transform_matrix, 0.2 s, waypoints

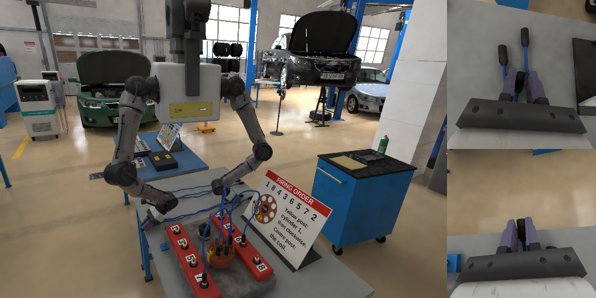R 143 -266 29, 13 -76 -64, -99 -17 0, 16. L 75 284 30, -4 77 -64, 100 5 0, 22. Base. Camera 1182 -300 849, -85 37 -37, 38 92 4
right matrix: 0.108 -0.986 0.127 0.143 -0.633 -0.167 -0.756 -0.266 0.766 0.001 -0.643 0.029; gripper: 0.016
left matrix: -0.028 0.999 -0.038 0.075 0.642 0.047 0.765 0.284 0.766 -0.003 -0.643 0.030; gripper: 0.022
base: 0.000 0.000 0.000

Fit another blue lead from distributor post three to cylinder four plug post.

right matrix: 0.108 -0.986 0.127 0.143 -0.634 -0.167 -0.756 -0.266 0.766 0.001 -0.643 0.029; gripper: 0.000
left matrix: -0.001 1.000 -0.006 0.075 0.642 0.005 0.766 0.283 0.766 -0.003 -0.642 0.025
